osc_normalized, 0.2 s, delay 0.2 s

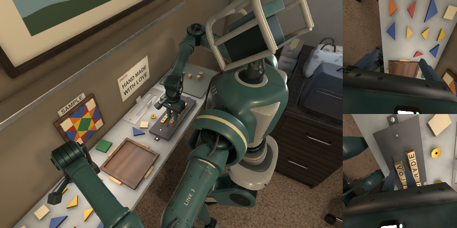R 317 5 60, 0 1 -100, 100 -8 0, 26. L 335 484 164, 1 0 -100, 99 -16 1, 110. Base. Camera -19 585 802, 35 -59 -73, -87 -50 -1

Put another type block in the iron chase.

[0.030, -0.305, 0.007, 0.006, -0.005, -0.621, 0.53, 0.000, 0.000, 0.000, 0.000, 0.000, 0.000, -1.00, 0.000, 0.000, 0.000]
